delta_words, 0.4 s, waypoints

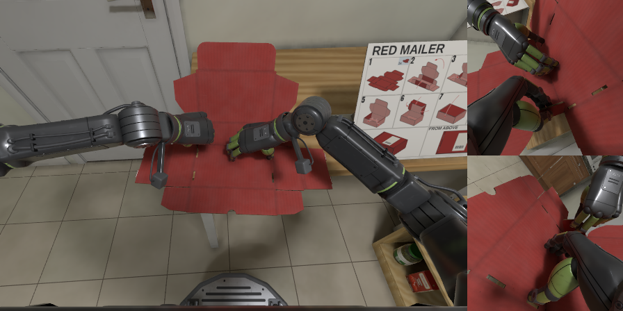R 49 515 370, -2 97 25, -100 -2 0, 86, tips 15 -4 124, 21 98 125, 4 96 125, -12 96 122, -28 97 106. L -100 469 397, -20 79 57, -98 -10 -20, 0, tips 16 -41 123, 24 -54 125, 7 -55 124, -10 -43 56, -22 -42 51. Base. Head 0 54. Camera 1331, 0 81 59, 100 0 0

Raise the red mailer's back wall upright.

R right 5 down 15 away 2 tipaway 2 cw 1 tipright 3 close 15t502505501i499484502m500500500r500500500l500501500 L right 5 down 18 near 16 tipnear 10 ccw 9 tipleft 2t503482492i497509496m499507497r500500500l500500500 B501500500 E501500
